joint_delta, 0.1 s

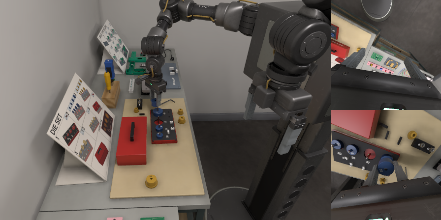R joints 92 54 -120 110 -63 -8 -56, 444 -389 115, 0 0 -100, 33 -94 0, 42. L joints 146 34 -121 136 -60 33 -171, 371 230 421, 0 0 -100, 0 100 0, 110. Torso joints 877. Base. Camera 713 523 755, -27 -76 -59, -95 32 2

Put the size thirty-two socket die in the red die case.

R486447517519491488571490 L500500500499500501500500 B500500500
